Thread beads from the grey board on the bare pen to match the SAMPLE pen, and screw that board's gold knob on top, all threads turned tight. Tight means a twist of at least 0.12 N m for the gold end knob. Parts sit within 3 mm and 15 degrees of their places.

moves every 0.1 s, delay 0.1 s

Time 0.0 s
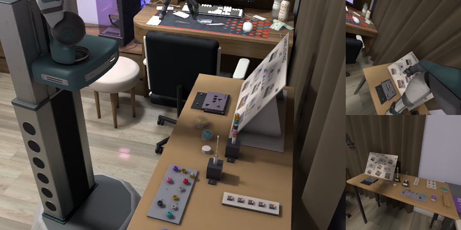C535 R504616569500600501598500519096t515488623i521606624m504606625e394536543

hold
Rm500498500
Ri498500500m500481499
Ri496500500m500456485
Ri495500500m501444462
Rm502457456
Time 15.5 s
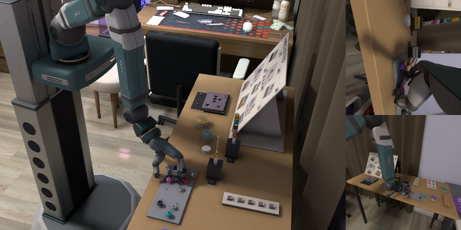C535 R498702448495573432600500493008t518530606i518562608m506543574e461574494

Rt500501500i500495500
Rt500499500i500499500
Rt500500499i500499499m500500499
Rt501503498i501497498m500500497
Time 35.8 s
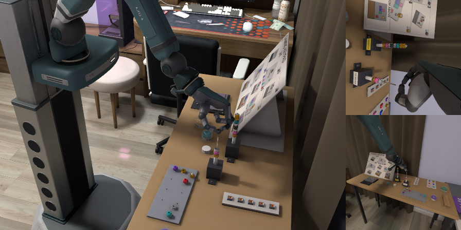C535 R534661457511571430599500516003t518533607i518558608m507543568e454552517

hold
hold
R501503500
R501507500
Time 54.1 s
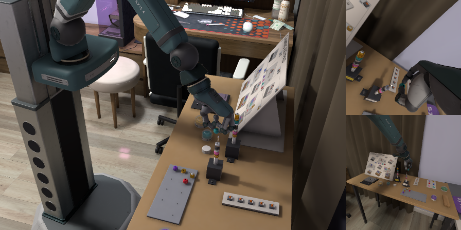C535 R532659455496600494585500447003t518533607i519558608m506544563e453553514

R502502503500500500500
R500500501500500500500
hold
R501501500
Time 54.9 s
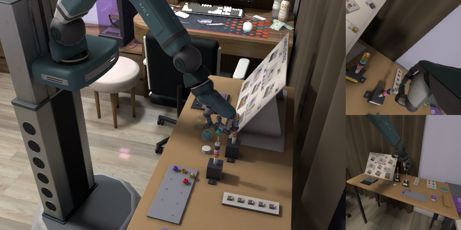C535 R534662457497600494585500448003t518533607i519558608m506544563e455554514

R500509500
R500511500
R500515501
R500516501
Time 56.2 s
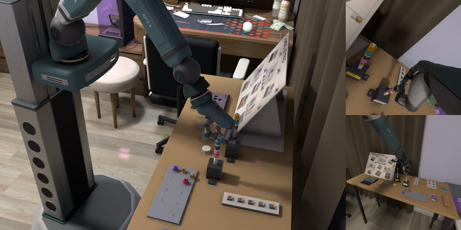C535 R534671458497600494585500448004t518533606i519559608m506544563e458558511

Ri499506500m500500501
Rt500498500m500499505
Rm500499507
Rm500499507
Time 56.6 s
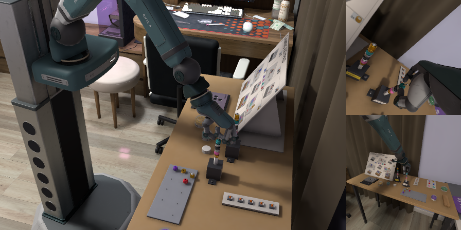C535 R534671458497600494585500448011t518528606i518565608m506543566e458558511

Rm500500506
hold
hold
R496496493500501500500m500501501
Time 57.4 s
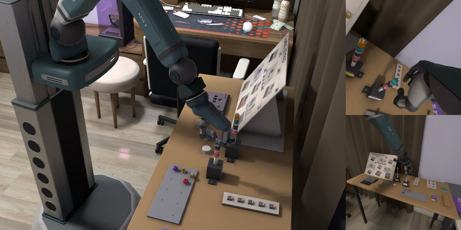C535 R530669453497600495582500442011t518528606i518565608m506544574e456557510

R480512500505513494500
R480516504505513493500
R480518506506513494500
R481519507506513494500
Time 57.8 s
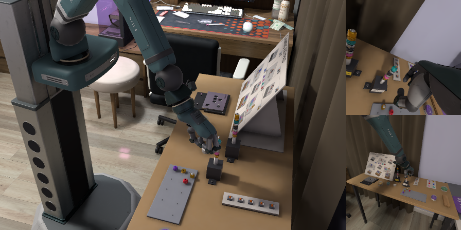C535 R522675453506600503569498428011t518528606i518565608m506544574e453556508

R481520508506513493500
R481522509506513493500
R481524509506513493500
R484528508505511493500
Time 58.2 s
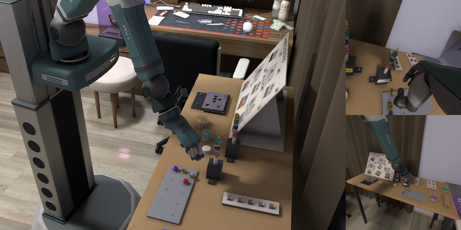C535 R514684457517598510553499415011t518528606i518565608m506544574e453557506

R488531507504509495500
R493528504502505497500
R497521501
R499511500500500500500
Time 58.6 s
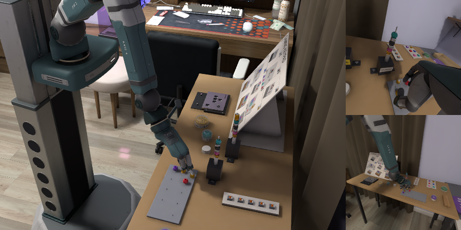C535 R510696460525596512543500410011t518528606i518565608m506544574e457564501

hold
R500500500
hold
R500501500
R500505500
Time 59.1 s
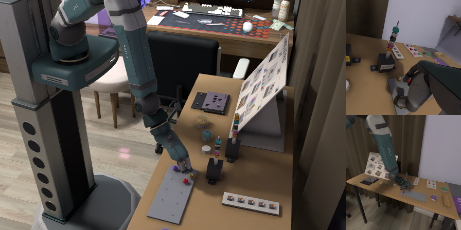C535 R510698460525596512543500410011t518528606i518565608m506544574e458566500

R500510500
R500513500
R500512500
R500507500
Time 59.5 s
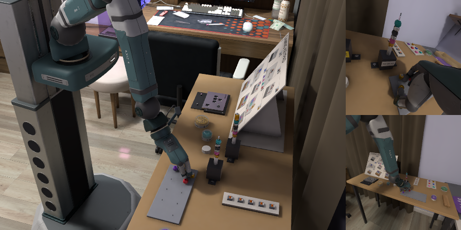C535 R510702460525596512543500410011t518528606i518565608m506544574e460569498

hold
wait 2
Rt500505500i501495500
hold
Ri501495500
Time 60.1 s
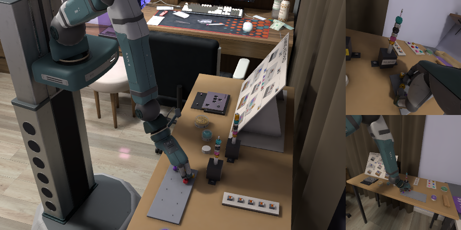C535 R510703460525596512543500410010t518529606i518565608m506544574e461570498

Ri500495500
Rt500501500i500495500
Rt499498500i500495500
Rt500499499i500499499
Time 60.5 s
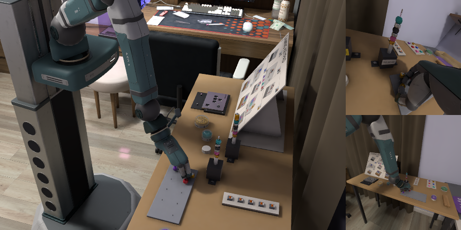C535 R510703460525596512543500410003t518533607i518558609m506544574e461570498

Rt500502498i500498497m500500498
Rm500500497
Rt501504499i501497499m500500497
Ri501495499m500500497
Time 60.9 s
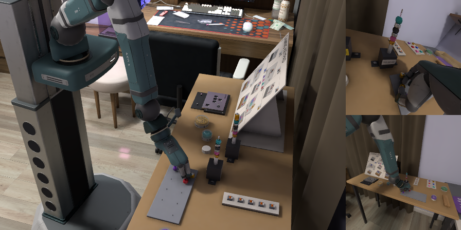C535 R510703460525596512543500410003t518533606i518558607m506544572e461570498

Rm500500497
Rt500504498m500500497
hold
Rm500500497
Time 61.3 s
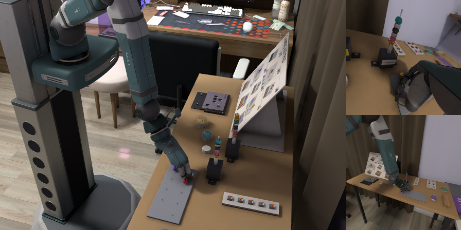C535 R510703460525596512543500410003t518533607i519558608m506544568e461570498

R500497500
R500490500
R501480500m500500497
R504471500
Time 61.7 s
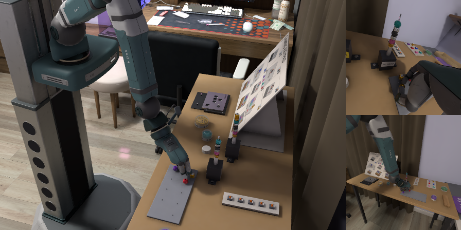C535 R510700460525596512543500410003t518533607i519558609m506544566e460569499

R509464499500499500500
R514459498500498501500
R519458498500497501500
R522459498500497500500
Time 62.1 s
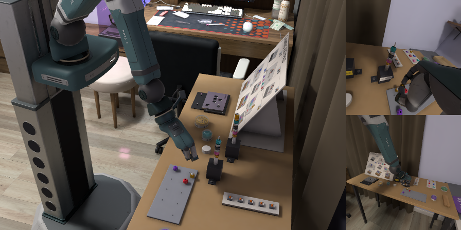C535 R515684459524596512545500411003t518533607i519558609m506544563e454559505

R524461499500497500500
R527462498500497500500
R529464498500497500500
R530468498500497500500
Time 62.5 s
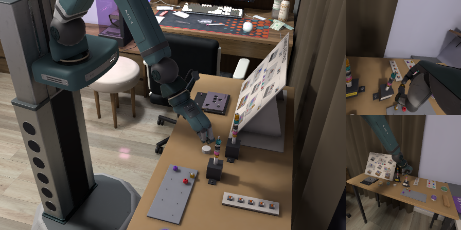C535 R524669458524596513549500413003t518533607i519558609m506544563e451552512

R525481498500497500500
R516497499
R508505500
R503504500
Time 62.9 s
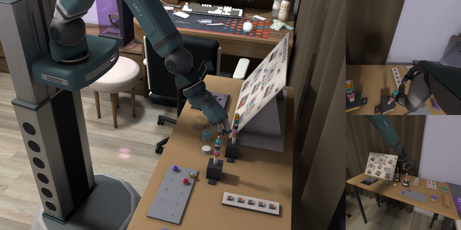C535 R534660458523596515552500415003t518533607i519558609m506544563e452552514

R501501500
hold
hold
R500503500
R500505500
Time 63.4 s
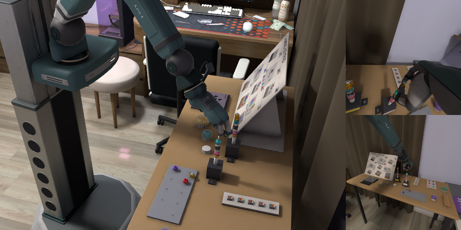C535 R535661458523596515553500415003t518533607i519558609m506544563e453553513

R500507500
R500507500
R499507500
R499507500
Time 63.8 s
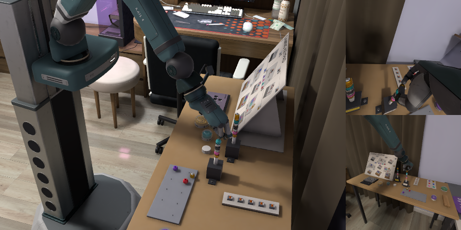C535 R535664458523596515553500415003t518533607i519558609m506544563e454554512

R499507501
R499508501
R499506501
hold
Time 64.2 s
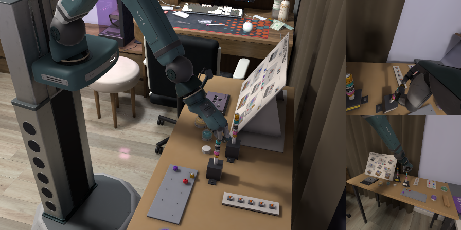C535 R535667458523596515553500415003t518533607i519558609m506544563e455555511

hold
hold
R500500500t500502499i500498499m500501500
Rt500501500i500499500m500500499
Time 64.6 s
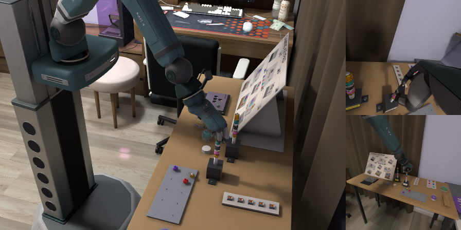C535 R534668458523596515553500415003t518533607i519558609m506544563e455556511

Rt500498500i500502500m500499500
Rt500495501i500505500m500499500
Rt500493501i499509500m500499503
Rt500497500i499506500m500500506
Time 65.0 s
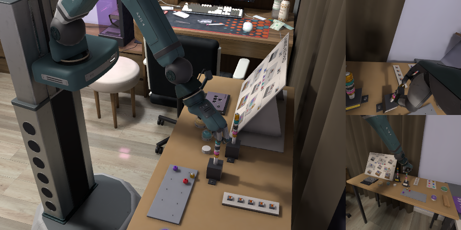C535 R534668458523596515553500415005t518531607i519559609m506543563e455556511

Ri499503499m500499507
Rm500500506
Rm500501505
Rm500501504
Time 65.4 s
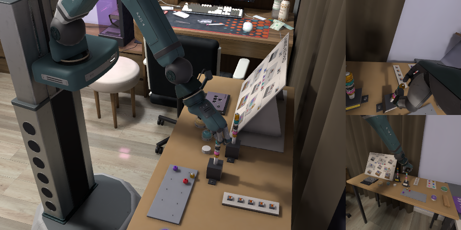C535 R534668458523596515553500415011t518528607i517565608m506543571e455556511

hold
hold
R493496496500501500500
R485493491500502500500
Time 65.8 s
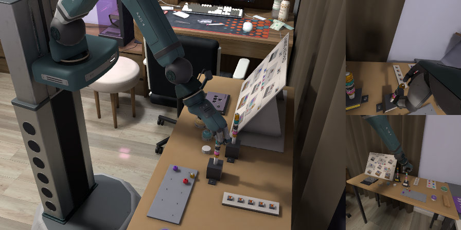C535 R534668458523596515552500415011t518528607i517565608m506543574e455556511

R478498490498501502500t499500500
R476507490497498504500
R479519494495493507500
R483527498493489509500
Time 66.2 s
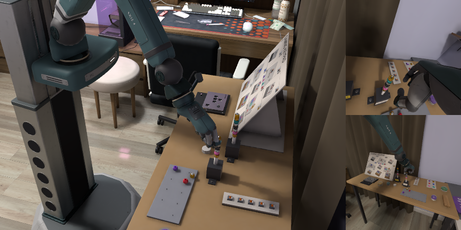C535 R525669454519597511553499415011t517528607i517565608m506543574e452554510

R485532500493487509500
R487535502494487509500
R490538502494488508500
R492539502495490506500
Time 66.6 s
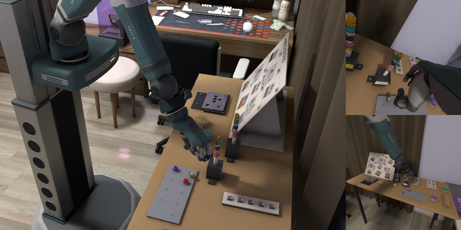C535 R519681454506600504567499426011t517528607i517565608m506543574e455559506

R496532501
R499523500499499501500
R499513500
R499504500500500500500
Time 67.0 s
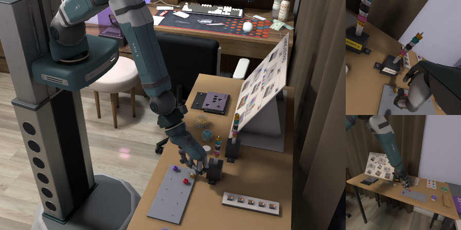C535 R517696454500600500574500432011t517528607i517565608m506543574e460567501

hold
hold
R500505500
R500511500
R500513500
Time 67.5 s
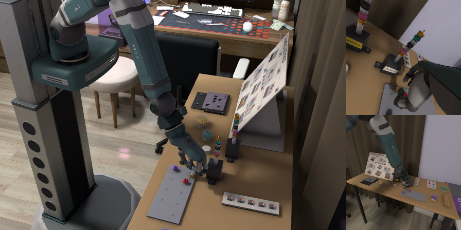C535 R516697454500600500573500432011t517528607i517565608m506543574e461568500

R500512500
R500507500
hold
hold
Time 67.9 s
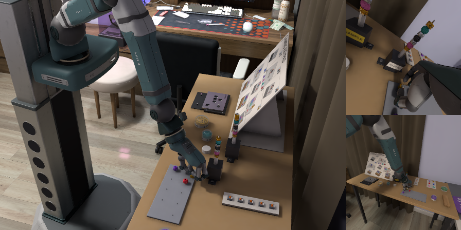C535 R516702454500600500573500432011t517528607i517565608m506543574e463571498

R500500500t500505500i500495500
hold
Ri501495500
Ri501495500
Rt500501500i500495500
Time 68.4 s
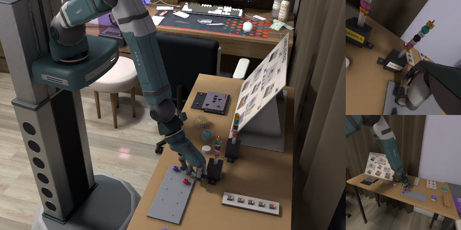C535 R516702454500600500573500432005t517532607i518561608m506543574e463572498

Rt500502500i500495500
Rt500498499i500499499
Rt501501498i501498498m500500499
Rt501502498i501497498m500500497
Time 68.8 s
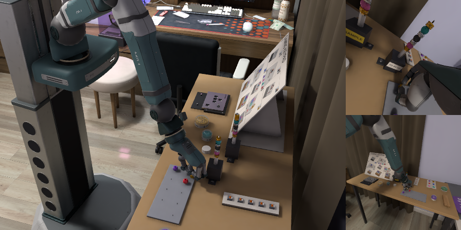C535 R516702454500600500573500432003t517533607i518557608m506543574e463571498

Rt501504498i501496498
Rt500503499i500497499m500500497
Rt500502499m500500497
Rm500500497
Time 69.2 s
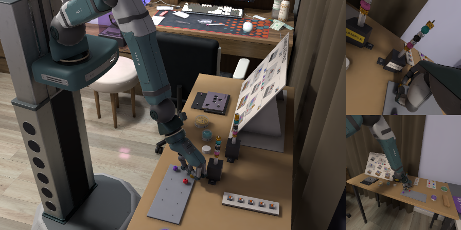C535 R516702454500600500573500432002t518533606i519557608m506544571e463572498

R500499500m500500497
R500493500
R500486500
R501476500
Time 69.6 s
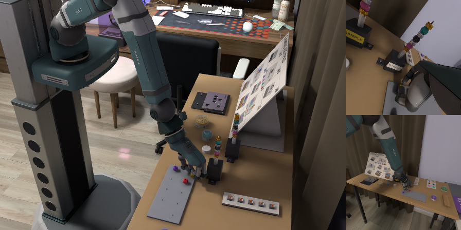C535 R516701454500600500573500432002t518533607i518557608m507544567e462571499

R503467501
R505461502500499500500
R508458502500498500500
R512457502500498501500
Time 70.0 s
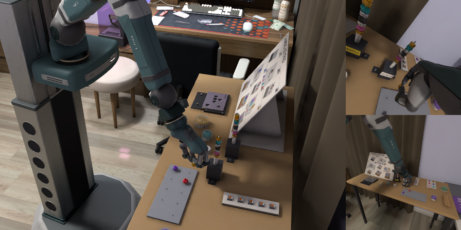C535 R518688454500600500574500433002t518533607i518557608m507544567e457562504

R515457502500498500500
R519459503500497500500
R522461505500497500500
R525466505500496500500
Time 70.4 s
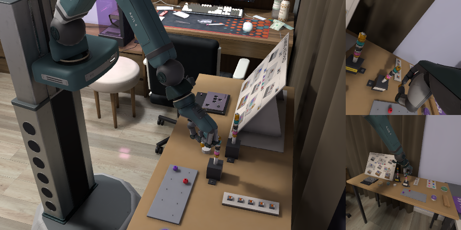C535 R524669455500600500576500435002t518533607i518557608m507544567e452554511

R525473505500496500500
R519490504
R511505502501499500500
R505508501
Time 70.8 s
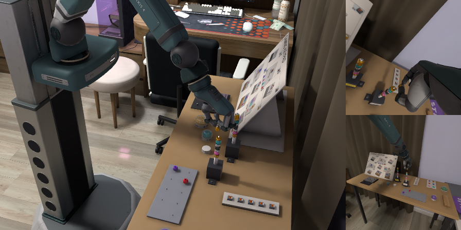C535 R533658457500600500579500439002t518533607i518557608m507544567e452552514

hold
hold
hold
R500503500
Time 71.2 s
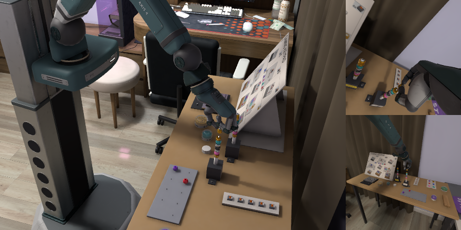C535 R535660458500600500580500439002t518533607i518557608m507544567e454553514

R499505500
R499506500
R499506499
R500506499t499501499
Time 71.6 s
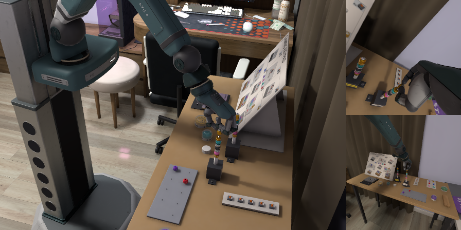C535 R534662458500600500580500439002t518533607i518557608m507544567e454554513

R500505500
R499504500
R498504501
R499503500
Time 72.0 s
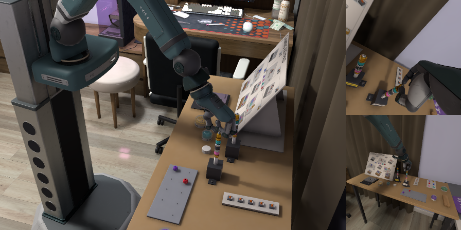C535 R534664457500600500580500439002t517533607i518557608m507544567e455555513

hold
Rt500502499i501496498m500501499
Rt500503498m500501498
Rt500502499
Rt500501499i500499499m500499500
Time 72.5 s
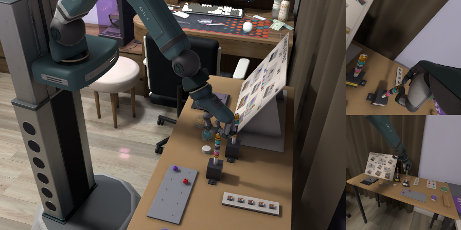C535 R534665457500600500580500439003t517533606i519557608m507545565e455555513

Rt500499500i500501500m500499502
Rt500496500i499503500
Rt500494501i499505500m500500501
Rt500494501i499507500m500500503
Rt500499500m500500505
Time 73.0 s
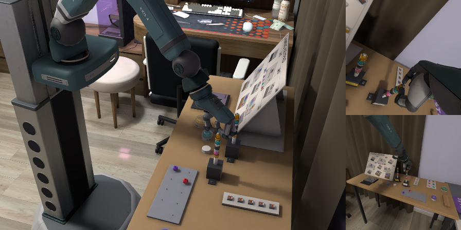C535 R534665457500600500580500439007t517530606i518560608m507544567e455555512

Rm500500506
hold
hold
R494496493500501500500
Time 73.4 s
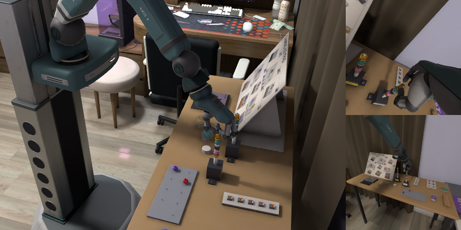C535 R534665457500600500580500439011t517529607i517565608m507543573e455555512

R489489487500503500500m500500501
R489476486500503500500
R492466489500502500500
R495466494
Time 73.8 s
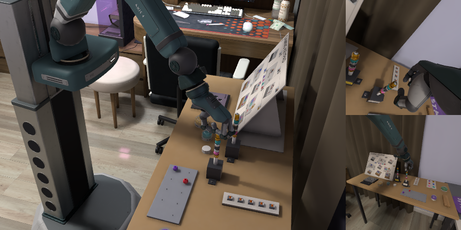C535 R531660453500600500578500437011t517529606i517566608m507543574e452553513

R497472497500501500500
R499484499
hold
hold
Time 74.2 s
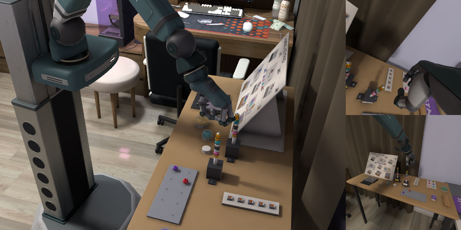C535 R529648452500600500577500436011t517529606i517566608m507543574e447549516

hold
hold
Rt500497504i500504506m499500504
Rt501487514i500516516m499502521
Rt501475518i502530517m498523542
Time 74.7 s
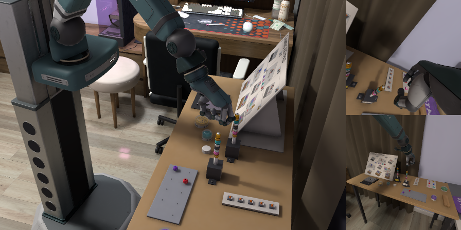C535 R530648452500600500577500436012t517528607i517566609m506543575e447549516

Rt499466513i506531510m500555545
Rt498473504i506523501m501554529
Rt497484499m502538511
Rt498492498i502505499m501519500
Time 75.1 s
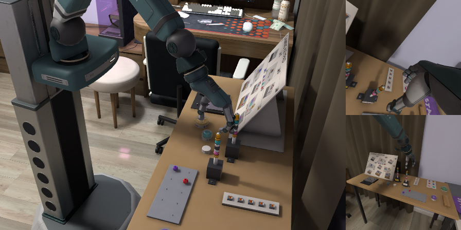C535 R530648452500600500577500436084t517496625i522601625m505587625e447549516

hold
Rt500502501i501497501m500500499
R500500500499497502500t500516501i500488501m500489500
R501500501498494504500i500488501m500488500
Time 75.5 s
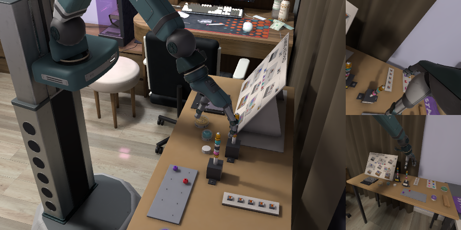C535 R530648452500600500577500436096t515489623i524604625m506605625e447549516

R502500502497490506500t500512500i500491499m500488500
R502500502495487508500t500505500i500491499m500488500
R502499502495485509500t500506499i500489500m500488500
R502499503495484509500t500500498i500488500m500488500
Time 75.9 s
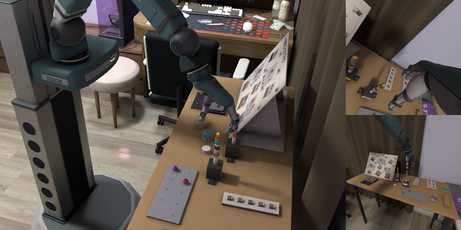C535 R530648452493600496583503445072t515505627i524592625m506591625e449550515

R502500503495484509500t500507499i500488500m500488500
R502501503495485508500t500509500i500488500m500488500
R502501503496485508500t500510500i500488500m500488500
R502500503496484509500t500511500i500490500m500495500
